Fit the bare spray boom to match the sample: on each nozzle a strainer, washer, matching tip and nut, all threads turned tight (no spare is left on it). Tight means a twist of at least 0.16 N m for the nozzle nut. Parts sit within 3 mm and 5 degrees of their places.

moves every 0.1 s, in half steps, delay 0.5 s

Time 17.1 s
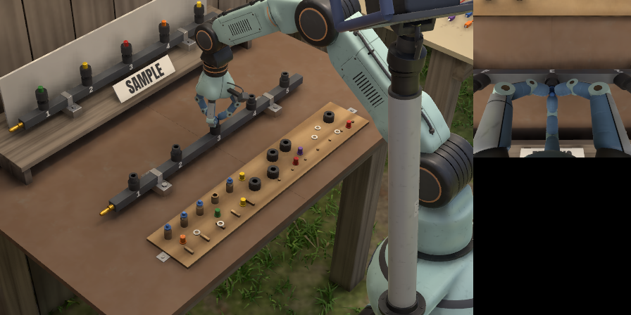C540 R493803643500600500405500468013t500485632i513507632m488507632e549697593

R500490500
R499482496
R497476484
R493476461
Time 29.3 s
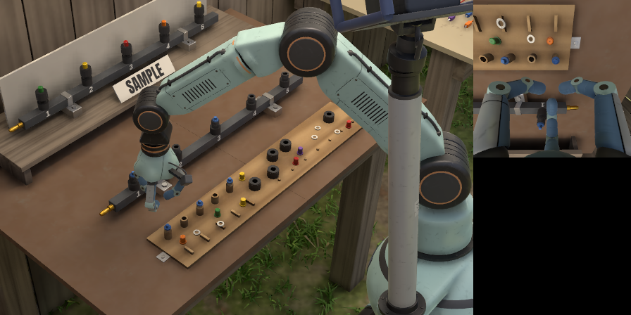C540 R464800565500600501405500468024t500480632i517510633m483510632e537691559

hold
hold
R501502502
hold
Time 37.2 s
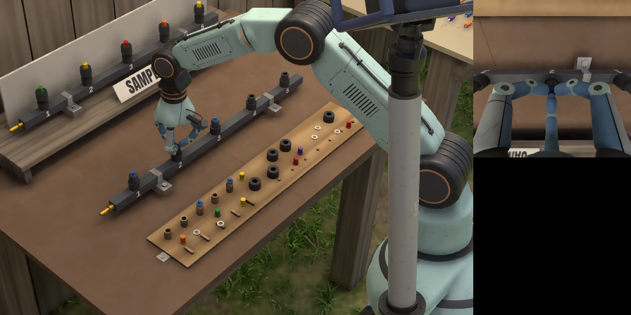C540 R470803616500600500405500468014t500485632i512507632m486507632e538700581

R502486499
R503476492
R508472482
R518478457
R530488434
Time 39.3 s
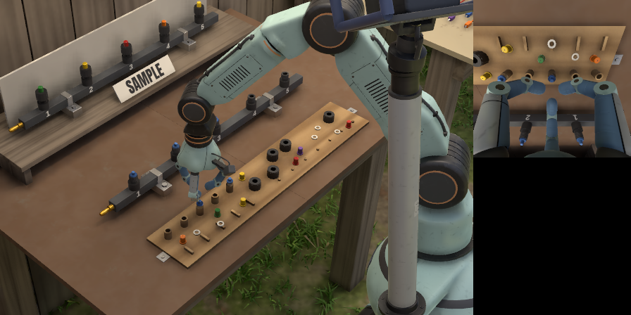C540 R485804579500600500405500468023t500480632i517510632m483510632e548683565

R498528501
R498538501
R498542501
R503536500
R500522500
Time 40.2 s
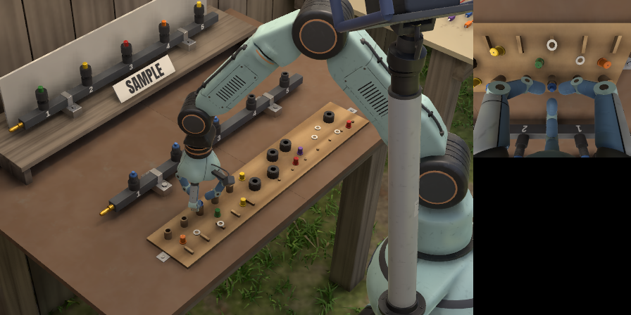C540 R485813579500600500405500468023t500480632i517510632m483510632e543687566

Rt500505500i496498500m504498500
hold
Rm504498500
Rt500504500i496498500m504498500
Ri496498500m504498500
Rt500503500i496497500m504498500
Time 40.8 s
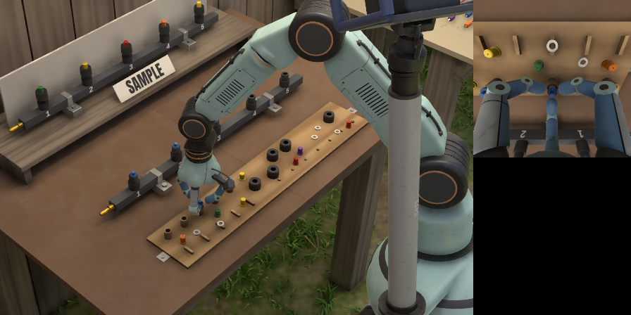C540 R485815579500600500405500468023t500480632i517510632m483510632e542688567

Rt500499500i500499499m501500499
Rt500501499i498498498m503498498
Rt500502498i497498497m504497497
Rt500503499i496498498
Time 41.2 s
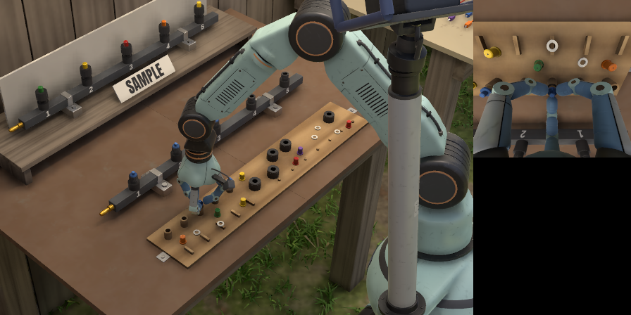C540 R485815579500600500405500468013t500486632i512508632m488507633e542688567

R500498500
R500494500
R500486500t500503498
R500478500
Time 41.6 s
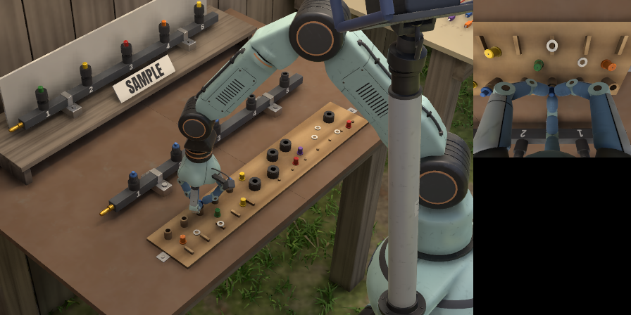C540 R485815579500600500405500468010t500486632i511506632m489507632e542688567

R500472500
R500470500
R502468509
R510472526
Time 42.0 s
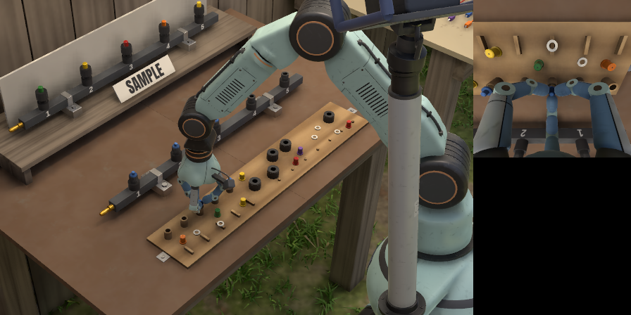C540 R485814579500600500405500468010t500486633i511507632m489506632e543687566

R518472551
R525474577
R531476593
R532478603
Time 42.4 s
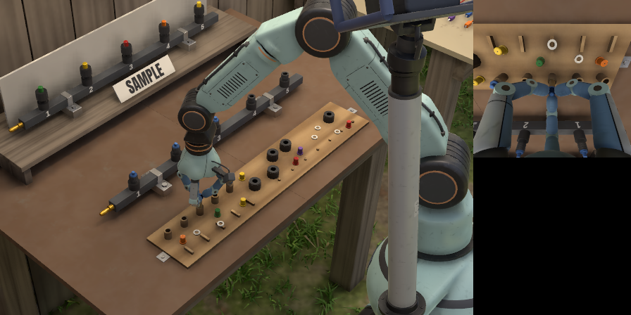C540 R485808579500600500405500468010t500486632i511507632m489506632e547684566

R534480603
R536482604
R534482606
R533486604
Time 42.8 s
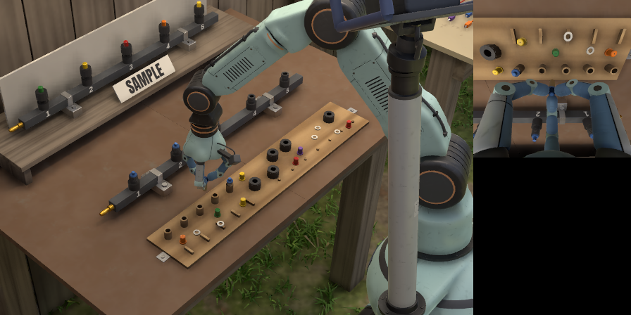C540 R489803589500600500405500468010t500486632i511507632m489506632e550682569

R534486606
R534484603
R534484603
R534486603
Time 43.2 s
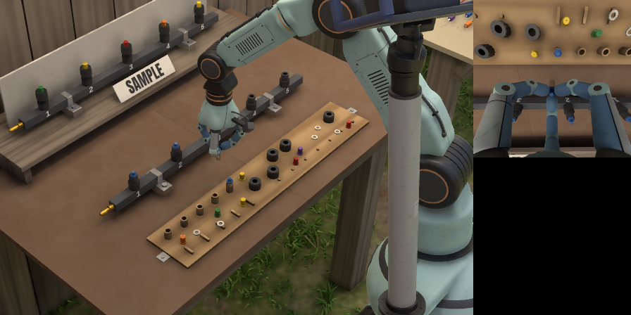C540 R498798615500600499405500468010t500486632i511507632m489506632e556682579

R533488601
R532488600
R530492588
R524496572i497497497m503497498
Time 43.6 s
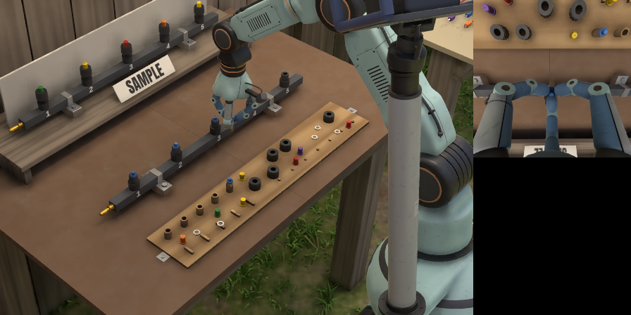C540 R505794637500600499405500468010t500486632i511507632m489506632e558685588

R517500549
R511504533
R505508514
R501506507
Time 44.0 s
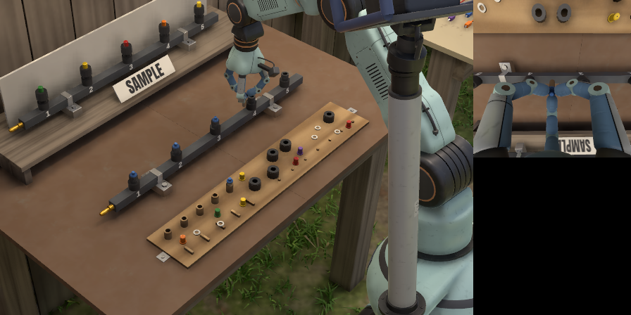C540 R513791659500600499405500468010t500486632i511507632m489506632e560692598

hold
R500502500
hold
hold
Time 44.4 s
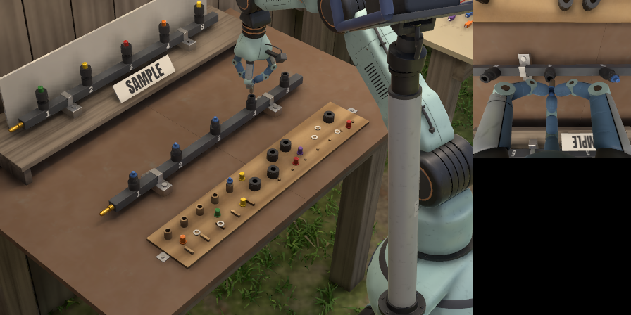C540 R516792668500600499405500468010t500486633i511507632m489506632e561695602

hold
hold
R500510500t500504497i497497498m502498498
R500518500
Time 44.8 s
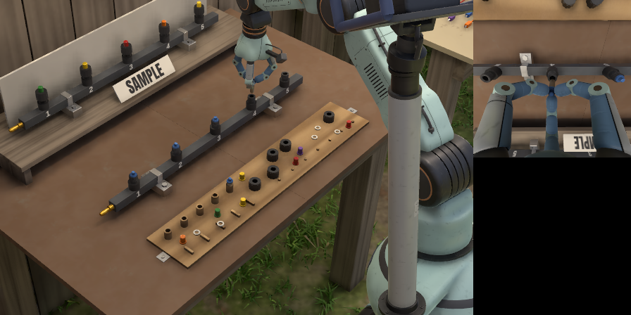C540 R516792669500600500405500468010t500486633i511506632m489506632e560696603

R500522500
R500518500
hold
R500502500
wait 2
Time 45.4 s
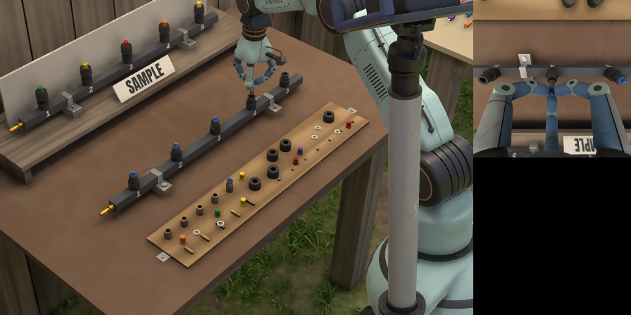C540 R516794669500600500405500468010t500486632i511507632m489506632e560697603

R500514500
R500526500
R500528500
R500524500
R500514500
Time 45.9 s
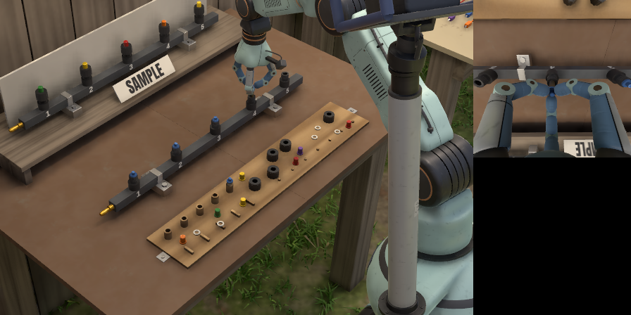C540 R516797669500600500405500468010t500487632i512506632m488506632e560698604

hold
hold
Rt500502499i497498498m503499499
Rt500501499i499499499m501500499
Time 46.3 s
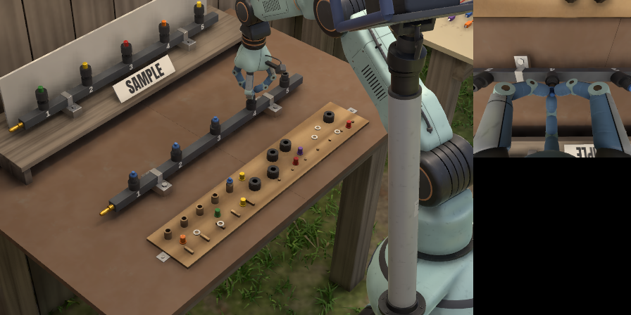C540 R516802669500600500405500468010t500487632i512506632m488506632e559700605

Rt500499500i501501500m499501500
Rt500496500i503502500m497502500
Rt500494500i505503500m495503500
Ri505503500m495503500
hold
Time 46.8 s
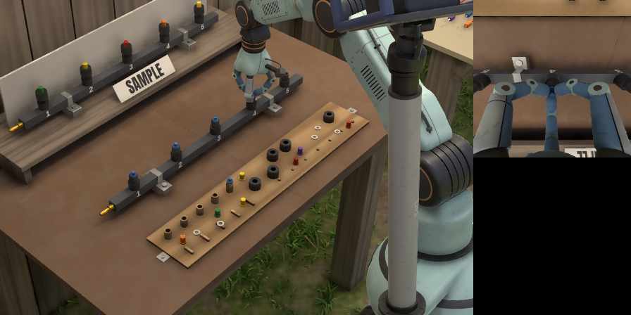C540 R516803669500600500405500468010t500487632i512506632m488506632e559700605

Rt500499500
Rt500499501
R500494500m500501500
R500486497
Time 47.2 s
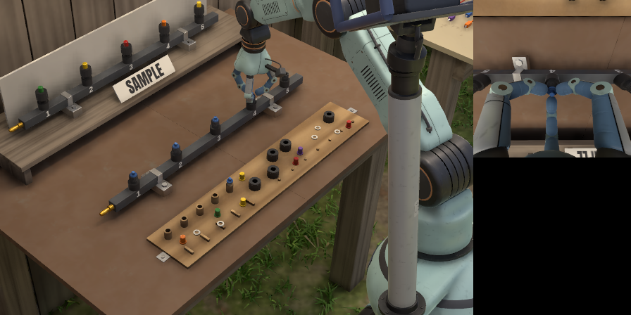C540 R516803669500600500405500468018t500482632i515508632m485508632e559700605

R497478487
R495474470
R490478440
R484486413
R480494395
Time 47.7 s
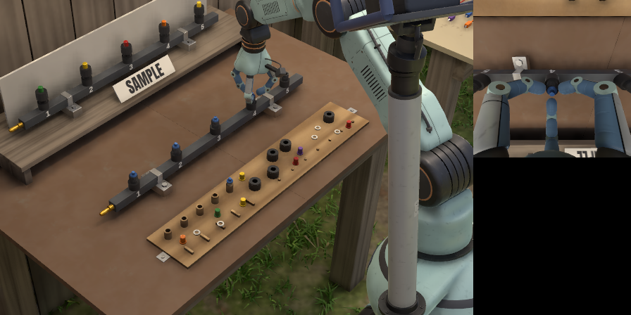C540 R516802669500600500405500468023t500480632i517509632m483509632e559700605

R479500391
R480506387
R482508388
R480510390
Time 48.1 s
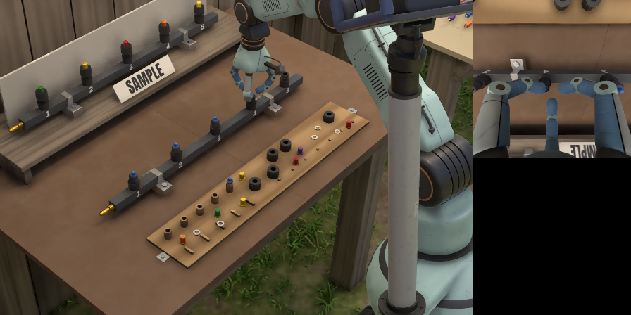C540 R514797660500600500405500468024t500480633i517509632m483510632e560691597

R480510390
R480512392
R481512400
R483514414
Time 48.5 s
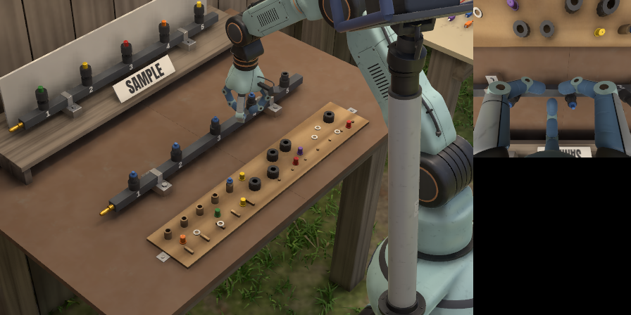C540 R510798636500600501405500468024t500480633i517509632m483510632e560683585

R489514433
R493514456
R496512474
R496508490
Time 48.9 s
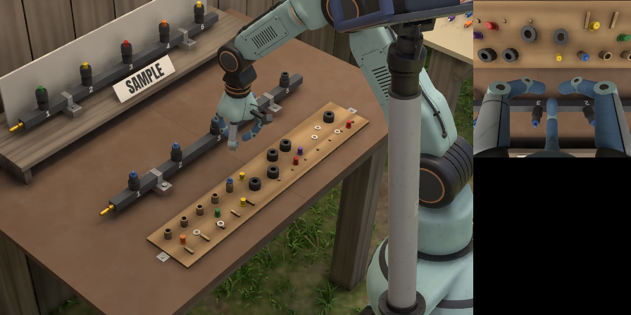C540 R505800612500600501405500468024t500480633i517509632m483510632e559679575

R499504498
hold
R501502502
hold
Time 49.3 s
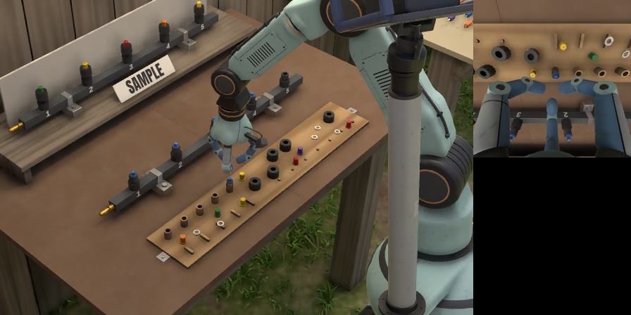C540 R503803599500600500405500468024t500480633i517509632m483510632e557678572

hold
hold
R500514500
R500528500
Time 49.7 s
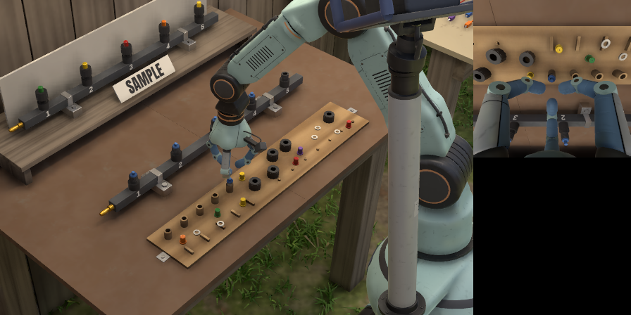C540 R502804598500600500405500468024t500480633i517509632m483510632e557679572

R500540500
R500544500
R501536502
R501524502
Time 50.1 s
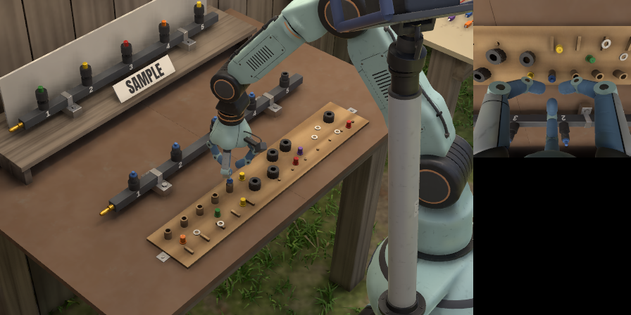C540 R503804599500600500405500468024t500480633i517509632m483510632e557679572

R500512500
hold
hold
hold
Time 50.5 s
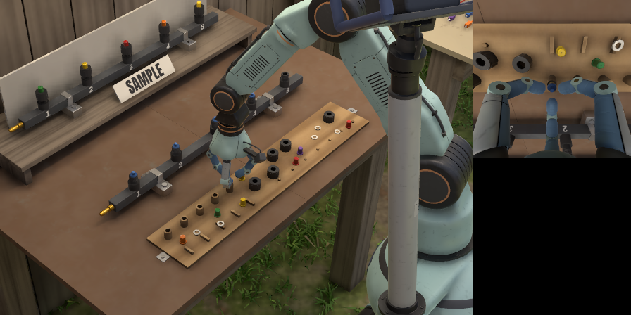C540 R503813599500600500405500468024t500480633i517509632m483510632e552683575

Rt500505500i496498500m504498500
hold
Rt500505500i496498500m504498500
Rt500504500i496498500m504498500
Rt500504500i496498500m504498500
Rt500504500i496498500m504497500
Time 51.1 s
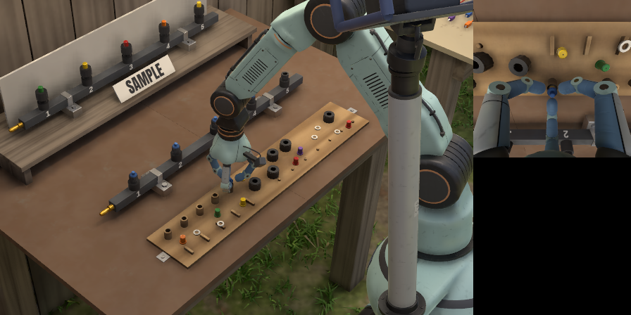C540 R503815599500600500405500468024t500480633i517509632m483510632e551684575

Rt500500499i499499499m501499499
Rt500502497i496498496m504498496
R500500500
R500494500
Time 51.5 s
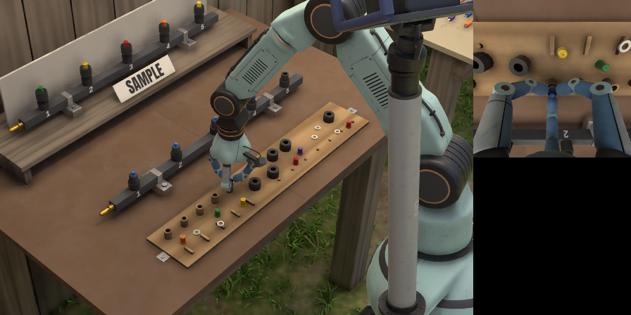C540 R503815599500600500405500468013t500486633i513507632m487507633e551684575

R500486500t500502499i497498498m503498498
R500478500
R500472500
R500470500
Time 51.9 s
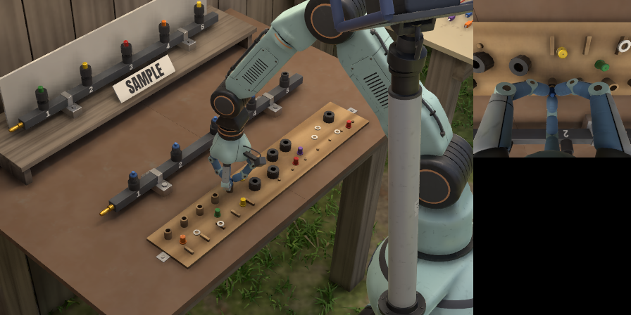C540 R503815599500600500405500468010t500487632i512507632m489507632e551684575

R502470509
R508472525
R518474548
R526478573
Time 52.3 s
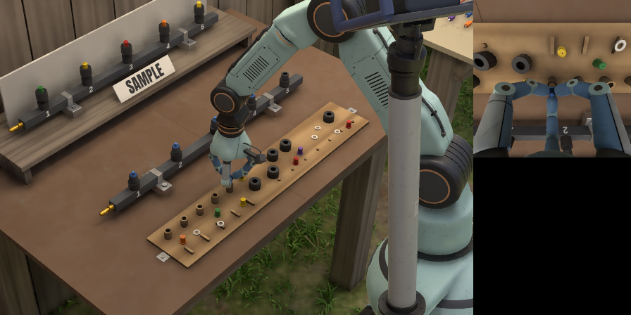C540 R503811599500600500405500468010t500487632i511507632m489507632e553682574

R531478590
R535480597
R537482600
R539484602
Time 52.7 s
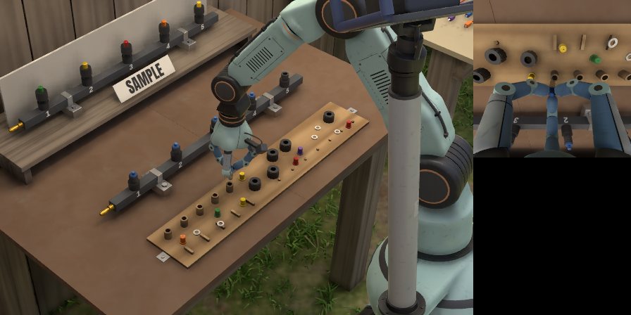C540 R504805602500600500405500468010t500487632i512507632m489507632e557679574

R537484600
R535484600
R536486602
R537488600
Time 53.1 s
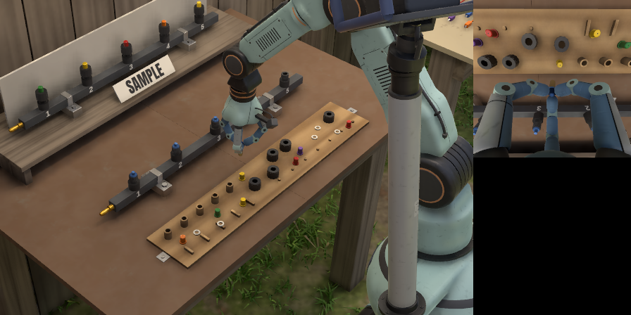C540 R510801619500600500405500468010t500487632i512507632m489507632e560679579

R536486599
R536486599
R537488600
R536488602
